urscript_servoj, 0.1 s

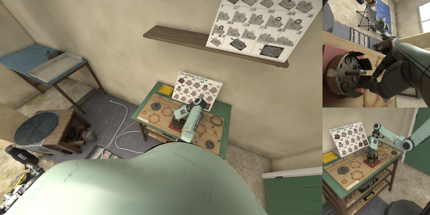R joints 3 23 76 41 -111 -143, 559 104 115, 35 31 -88, -78 62 -8, 3, tips 20 41 148, 21 73 150, 8 53 81, -13 50 73. Torso joints 770. Base. Camera 54 20 926, 53 25 -81, 43 -90 0
servoj([0.0444, 0.3931, 1.3315, 0.7091, -1.9297, -2.4976])
rq_move(248)
set_thumb([0.020, 0.041, 0.148])
set_index([0.021, 0.073, 0.150])
set_middle([0.008, 0.053, 0.081])
set_ring([-0.013, 0.050, 0.073])
set_torso([0.770])
set_base([0.000, 0.000, 0.0000])

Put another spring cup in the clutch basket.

servoj([0.0443, 0.3926, 1.3335, 0.7090, -1.9300, -2.4969])
rq_move(255)
set_thumb([0.021, 0.043, 0.147])
set_index([0.021, 0.070, 0.149])
set_ring([-0.013, 0.050, 0.072])
set_base([0.000, 0.000, -0.0002])
